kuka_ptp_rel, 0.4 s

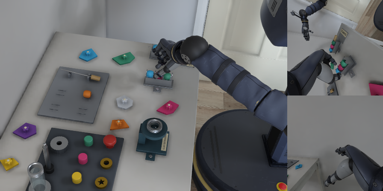R joints 19 50 -3 129 -134 55 -117, 543 -224 169, 47 63 -62, 88 -26 40, 96, tips 15 -12 123, 21 106 124, 4 106 125, -13 107 122, -28 104 102. L joints 47 71 -44 119 99 -55 -73, 488 227 54, 54 -8 -84, 15 99 0, 19, tips 15 -22 124, 15 -67 126, 7 -45 64, -10 -43 57, -21 -42 52. Torso joints 607. Camera 559 1165 866, -2 -71 -70, -100 -1 5

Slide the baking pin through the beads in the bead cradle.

R: PTP_REL {A1 -0.25, A2 0.00, A3 0.12, A4 0.13, A5 -0.08, A6 -0.09, A7 0.01}
L: PTP_REL {A1 10.11, A2 -12.74, A3 -2.25, A4 -18.24, A5 -0.42, A6 -10.01, A7 -4.21}
L: GRIP(24.1)
L: SET_thumb({thumb_x 0.0, thumb_y -4.0, thumb_z 0.0})
L: SET_index({index_x -0.4, index_y 1.8, index_z 0.9})
L: SET_middle({middle_x -0.2, middle_y -0.1, middle_z 5.4})
L: SET_ring({ring_x 0.1, ring_y -0.5, ring_z 2.9})
L: SET_little({little_x 0.0, little_y 1.2, little_z 3.6})
SET_torso({t1 0.9})
